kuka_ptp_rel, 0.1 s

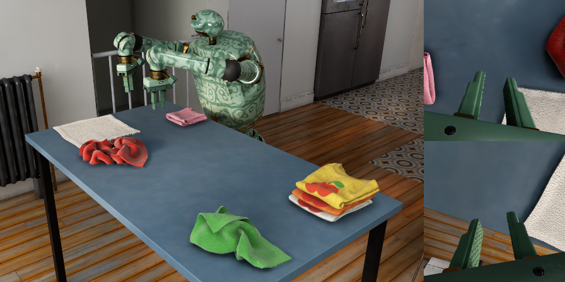R joints 127 17 -89 75 -116 123 73, 608 -73 929, -3 4 -100, 83 55 0, 32. L joints 128 33 -92 71 -119 124 80, 649 223 933, 0 -6 -100, 99 -11 0, 25. Torso joints 120. Base. Camera 1630 1733 1553, -59 -70 -40, -77 64 0

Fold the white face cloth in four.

R: PTP_REL {A1 0.03, A2 0.12, A3 -0.24, A4 -0.93, A5 -0.06, A6 0.08, A7 -0.18}
